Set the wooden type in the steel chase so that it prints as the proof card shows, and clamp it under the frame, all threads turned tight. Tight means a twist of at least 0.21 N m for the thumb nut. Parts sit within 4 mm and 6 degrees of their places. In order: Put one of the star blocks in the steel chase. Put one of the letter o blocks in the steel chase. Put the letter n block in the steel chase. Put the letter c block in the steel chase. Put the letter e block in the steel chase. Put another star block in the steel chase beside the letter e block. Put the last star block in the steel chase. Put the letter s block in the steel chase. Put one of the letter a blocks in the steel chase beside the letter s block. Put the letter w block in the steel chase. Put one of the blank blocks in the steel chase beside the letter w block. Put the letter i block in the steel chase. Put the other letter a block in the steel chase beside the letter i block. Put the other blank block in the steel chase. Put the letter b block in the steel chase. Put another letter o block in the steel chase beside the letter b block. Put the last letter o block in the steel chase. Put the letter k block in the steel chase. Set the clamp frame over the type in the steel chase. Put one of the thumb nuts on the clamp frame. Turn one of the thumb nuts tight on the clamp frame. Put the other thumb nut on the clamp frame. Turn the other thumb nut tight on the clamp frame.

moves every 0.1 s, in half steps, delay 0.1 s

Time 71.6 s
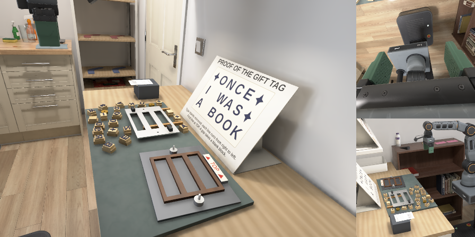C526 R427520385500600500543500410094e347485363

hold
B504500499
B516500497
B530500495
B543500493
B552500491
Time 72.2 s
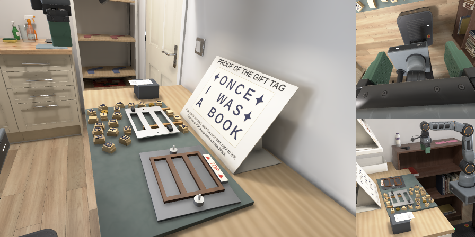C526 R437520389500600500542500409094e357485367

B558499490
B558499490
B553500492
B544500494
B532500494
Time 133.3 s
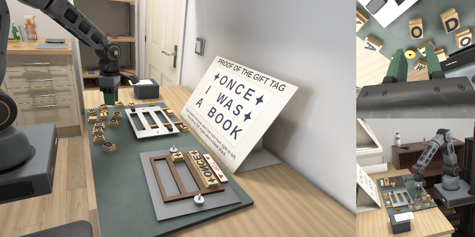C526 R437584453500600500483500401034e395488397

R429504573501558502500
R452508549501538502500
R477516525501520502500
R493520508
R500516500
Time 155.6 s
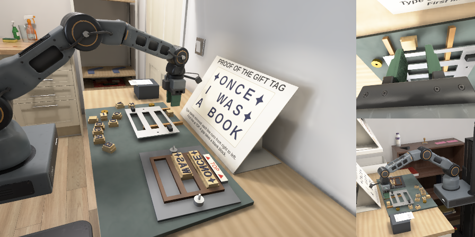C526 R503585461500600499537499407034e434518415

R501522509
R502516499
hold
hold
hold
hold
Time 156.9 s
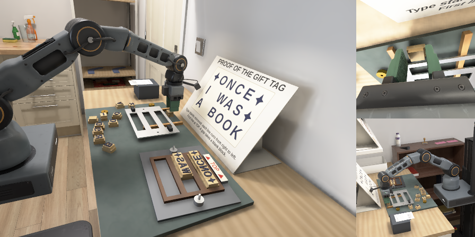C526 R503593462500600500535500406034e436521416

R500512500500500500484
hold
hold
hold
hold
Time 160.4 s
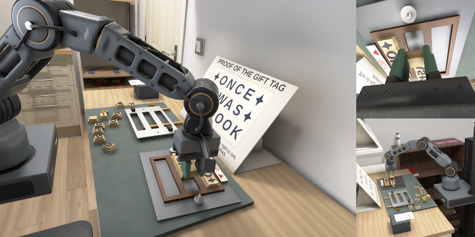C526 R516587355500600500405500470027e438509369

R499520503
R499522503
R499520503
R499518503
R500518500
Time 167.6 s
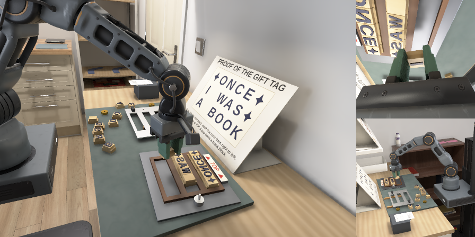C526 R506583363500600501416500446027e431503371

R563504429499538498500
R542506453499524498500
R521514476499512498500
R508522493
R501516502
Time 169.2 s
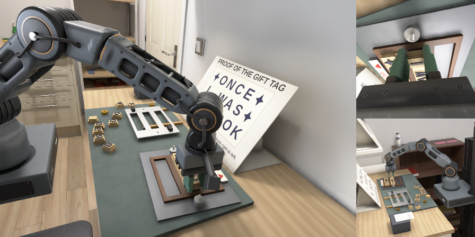C526 R519593349501600500405501469027e441513366

R498514501500500500510
R500508500500500500507
hold
hold
R500496500
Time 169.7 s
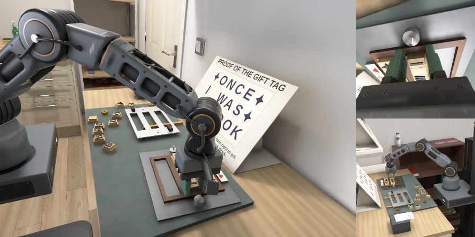C526 R518595350500600500405501469034e442514366

R500476500
R499458503
R489466518
R477484541500496500500
R457490573500494500500
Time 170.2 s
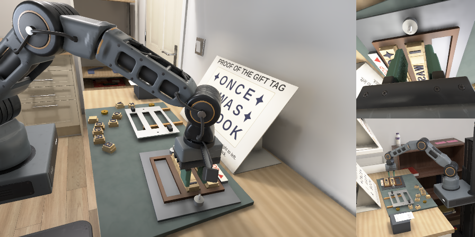C526 R516589354501600500405501468034e438509368

R440490597500492500500
R432490611501492502500
R430490614499492503500
R431492616500490500500
R428492615500490500500
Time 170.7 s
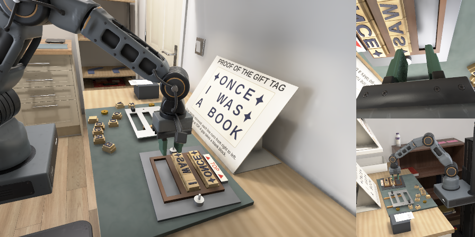C526 R500586380500600500408500461034e427499378

R430494614501492502500
R431494616501492502500
R429496617501490502500
R428496615501490502500
R430496614501490502500
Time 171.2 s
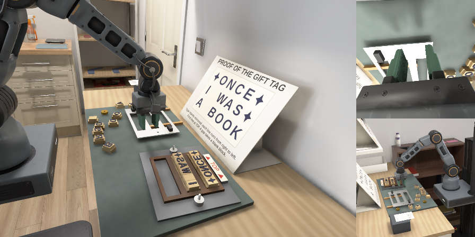C526 R479585414500600500412500453034e412491390

R431498616501490502500
R432500618501492502500
R431500616501492502500
R431500616501490502500
R431500616502490499500
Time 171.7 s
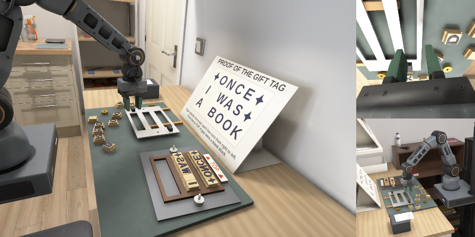C526 R461585445500600499416499445034e406491399

R431502616502492499500
R434502610501492502500
R450504585501494502500
R468508556501496502500
R484516528
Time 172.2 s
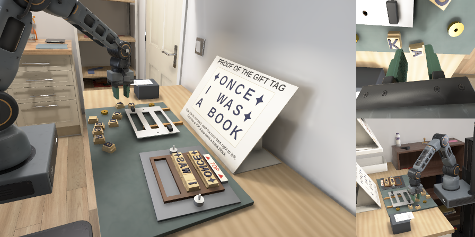C526 R446585469500600499420500440034e403494410

R496522509
R501516502
hold
R500500500
hold
R500502500
R500510500502498499500
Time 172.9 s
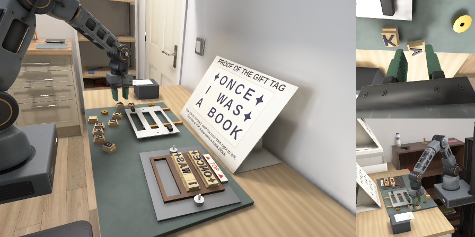C526 R445589470499600500420499440034e404495411

R499522498
R499528498
R500530500
R500524500
R500516500500500500484
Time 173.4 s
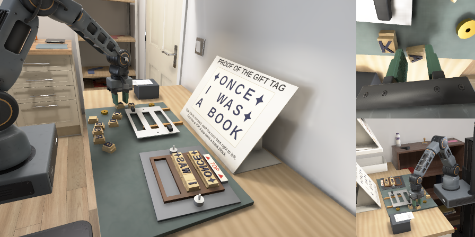C526 R445595470500600500421500439034e406497414

R500508500
hold
hold
hold
hold
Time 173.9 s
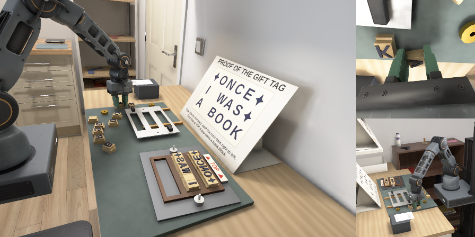C526 R445596470500600500421500439028e406497414

R500494500
R500470500
R502446496500498500500
R510446478500486500500
R522460455500470500500
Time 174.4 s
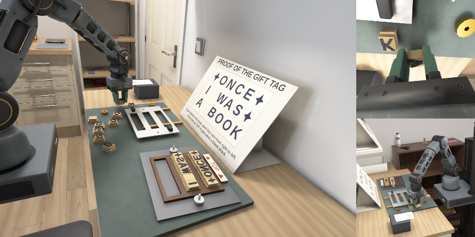C526 R445590470500600501421500439027e404495412

R540480421498448501500
R554492393500428500500
R561498377500418500500
R563500373499416498500
R565500372497414499500
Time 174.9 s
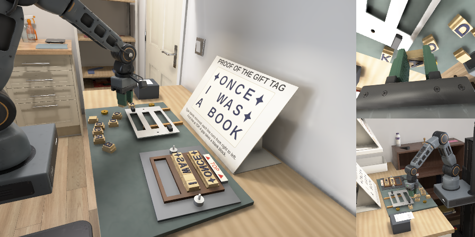C526 R456585448500600501462501407027e404490399

R565500372497414499500
R565498372499414498500
R564496371499414498500
R565494372497414499500
R565496372497414499500
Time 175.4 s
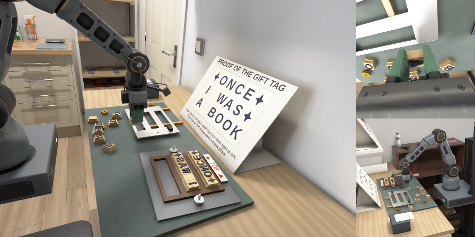C526 R475584410500600501548501412027e408490386

R565498372500414500500
R565498372500414500500
R565498372499414498500
R563500373499414498500
R563502373499416498500
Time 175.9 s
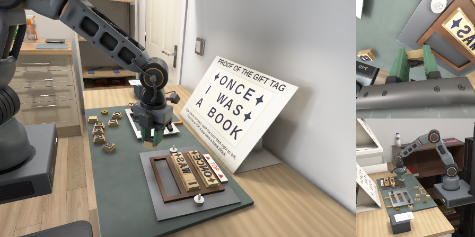C526 R492583376500600501597500474027e419494376

R560502380499420498500
R546504408499438498500
R532506440499458498500
R517514469497478499500
R506520490
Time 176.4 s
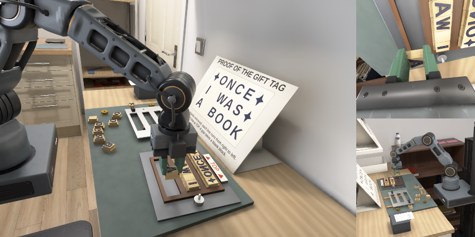C526 R504584351500600501595500530027e429501368

R500516500
hold
hold
hold
R502508496
R504518495499502498500
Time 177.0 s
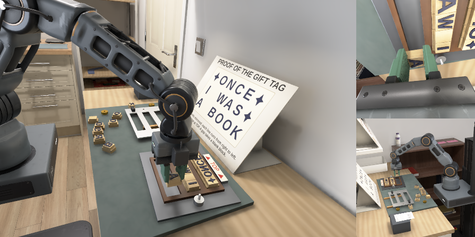C526 R504587351500600500595500531027e430502368

R502524496
R500522500
R500520500
R500518500
R500516500
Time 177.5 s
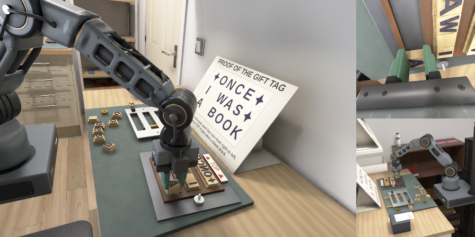C526 R505592350501600499595500530027e432504367

R500514500500500500510
R500516500500500500507
hold
hold
R500496500
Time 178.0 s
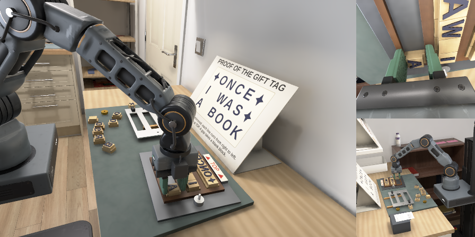C526 R505595350501600499595499530034e433504367

R500476500
R499458503
R486462515
R467480535
R441488566
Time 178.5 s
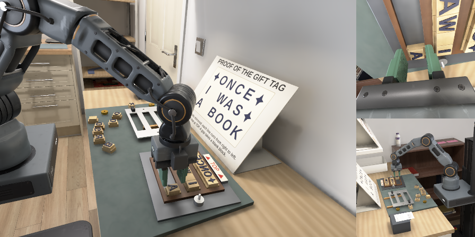C526 R502589353501600499595499530034e427500369

R422488589501502502500
R410488600
R407490602
R406490605501502502500
R406492605
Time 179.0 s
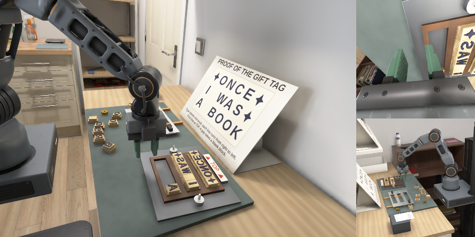C526 R480586377501600499596499529034e408489379

R406494605501502502500
R406494605
R406496605501502502500
R407498602
R407498602503502501500
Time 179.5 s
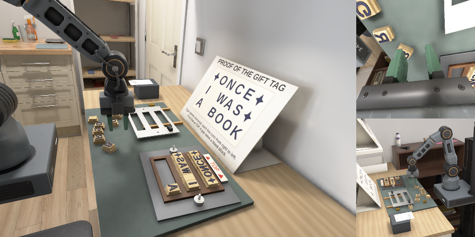C526 R458585403501600499596499528034e392485382

R408500604
R408502604501502502500
R412502599
R431504577
R456508551
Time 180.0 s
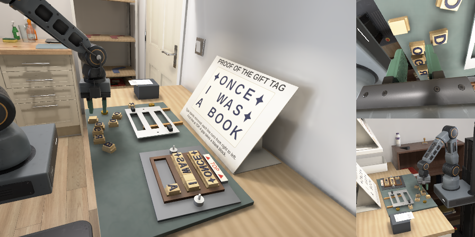C526 R431585432501600499596499526034e385485383

R480516525
R493520508
R498516501501502502500
hold
hold
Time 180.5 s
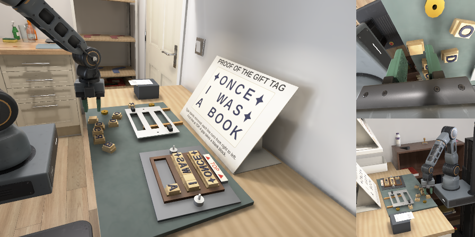C526 R427589437500600500597500525034e387485386

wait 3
R503498501
hold
R500500500
hold
hold
R500514500
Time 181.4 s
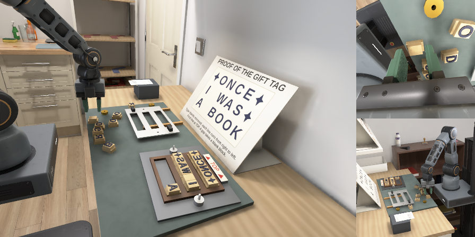C526 R427588437500600500597500525034e387485386

R497526499
R497532499
R500530500
R500524500
R500516500500500500484
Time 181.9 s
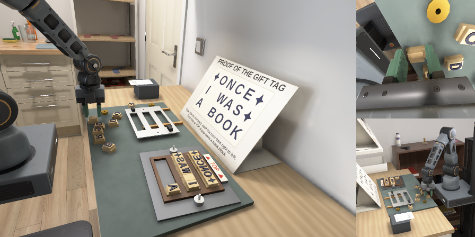C526 R427595437500600500597500525034e390486390

R499508498
hold
hold
hold
hold
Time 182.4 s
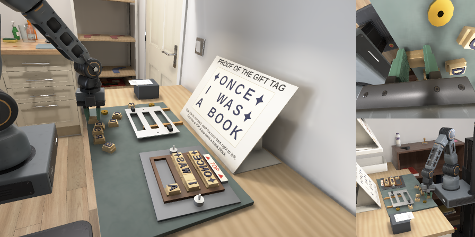C526 R427597437500600500597500525028e391486391

R500494500
R500470500
R503446498
R514446485
R532460468500498500500
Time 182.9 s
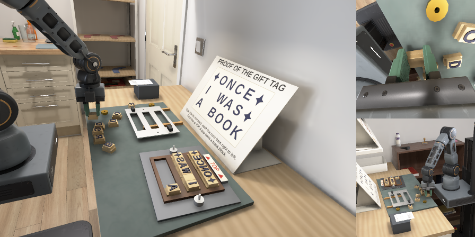C526 R427589436500600500597500525027e387485385

R558478441
R577494418
R589500407499498498500
R592502403
R592500403
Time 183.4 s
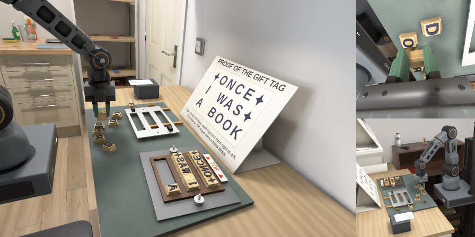C526 R446585417500600501596500527027e389485382

R592498403499498498500
R592496403
R593494402497498499500
R592496403497498499500
R592498403
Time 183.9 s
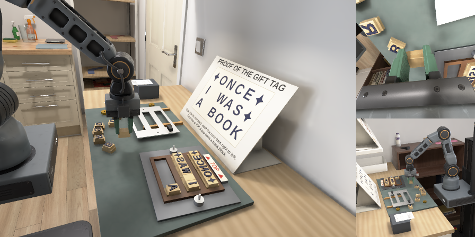C526 R470584391500600501596500528027e403487381

R592498403499498498500
R594500404
R593502405499498498500
R586502409
R566504430497498499500
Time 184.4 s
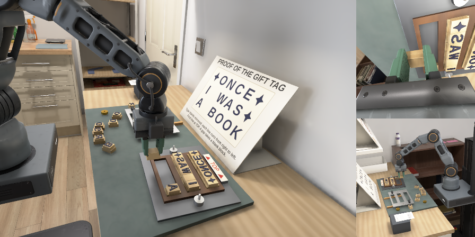C526 R492583368500600501595499530027e418494375

R543508454
R522516478
R508522493
R503516501
hold
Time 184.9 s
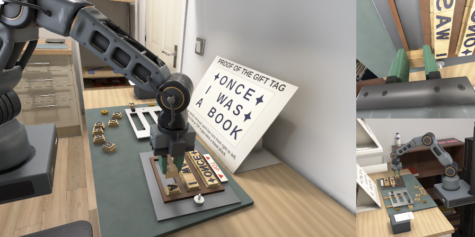C526 R503586357500600500595500530027e428500370

hold
hold
R498508501
R497518499
R499522498
R501522497
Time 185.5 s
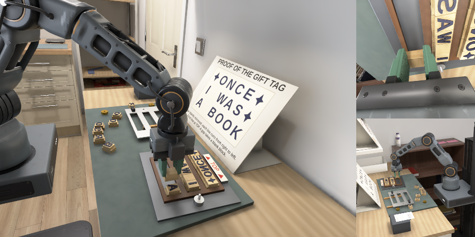C526 R502589357500600500595500531027e428501370

R501522497
R501520497
R502516499
R500514500500500500510
R500512500500500500507
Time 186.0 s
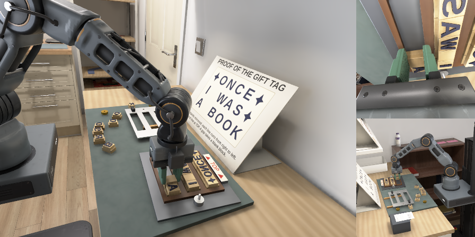C526 R503594356501600500595499530027e431503370

hold
hold
hold
hold
R500496500
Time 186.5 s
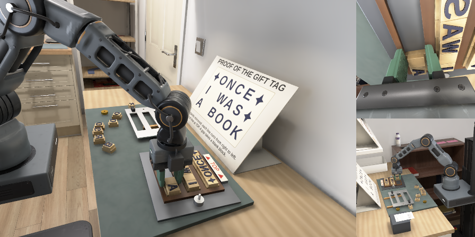C526 R503595356501600500595499530034e431503370

R500476500
R499458503
R486462512500506500500
R468476525500514500500
R441484546500524500500
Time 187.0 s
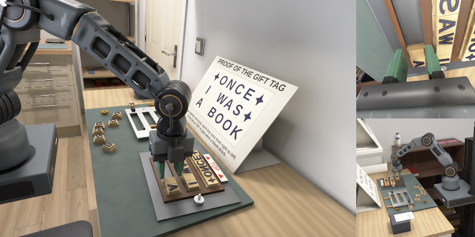C526 R502589357501600500596499529034e428500370

R420484562500534500500
R411486570501538502500
R408488572501540502500
R408492572501540502500
R408494572501538502500
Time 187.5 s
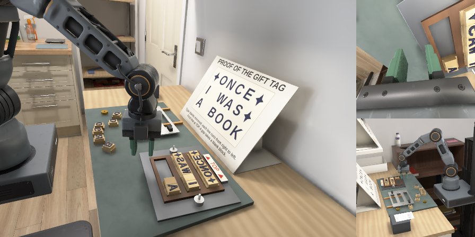C526 R478585375501600500600499495034e406488378

R409498571501538502500
R414500566501538502500
R432504553501530502500
R456508535501518502500
R479516516501508502500
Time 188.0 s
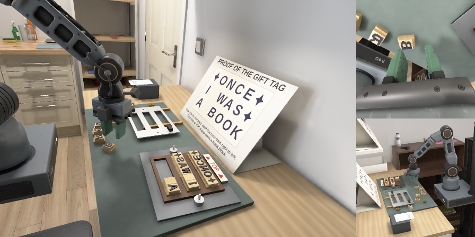C526 R457585392501600500593499464034e390485380

R494522506
R500516500
R500506500
hold
hold
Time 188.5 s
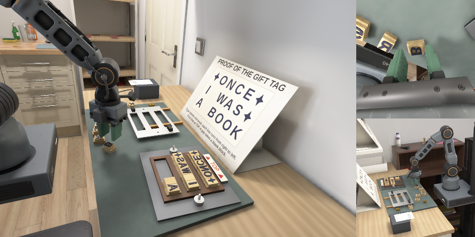C526 R455589393500600500593500462034e392485381

R501512502500504500500
R501524502500508500500
R502532499
R499532498
R500524500
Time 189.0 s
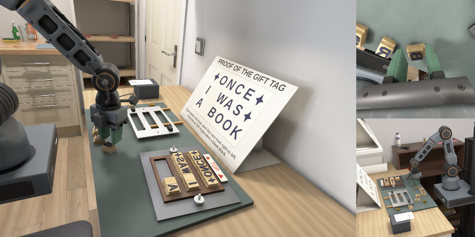C526 R456593393500600500591500459034e395486381

R500516500500500500484
hold
R500502500
hold
hold
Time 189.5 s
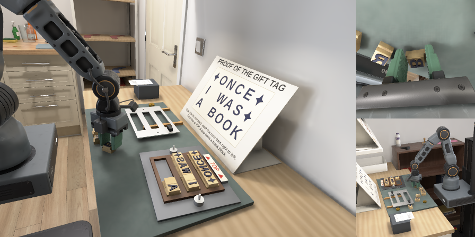C526 R456597393500600500591500459031e398486382

hold
R500494500
R500470500
R503446498
R518446487500492500500
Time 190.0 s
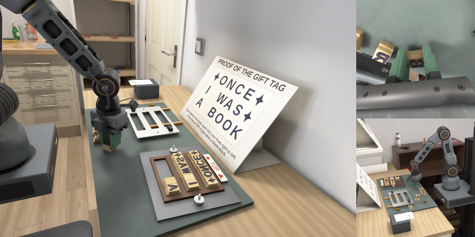C526 R456592393500600500591500459027e394485381

R540460472500482500500
R571480452500468500500
R596494435500456500500
R609496425499450498500
R613490423499448498500
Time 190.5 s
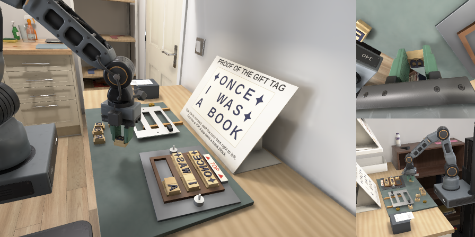C526 R473585382500600501599501485027e406488379

R611490424499448498500
R606496427499450498500
R581502444499462498500
R552506463499474498500
R527516482
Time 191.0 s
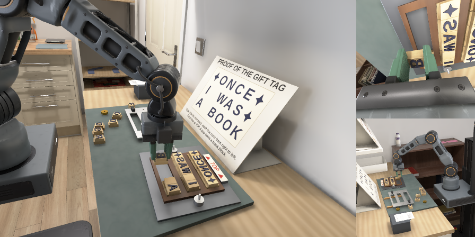C526 R498583364500600501596500527027e424497373

R509522495499496498500
R501516502
hold
R500500500
hold
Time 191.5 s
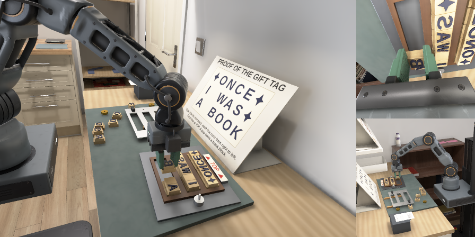C526 R501587362501600500595499531027e426499373

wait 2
R500508500
R502518499
R502522499
R501522497
R499522498
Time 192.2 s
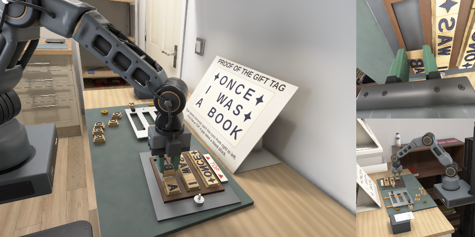C526 R501590362501600500595499531027e427500372

R499520498
R500516500
R502514499499500498510
R502508499499500498507
R500502500500500500500
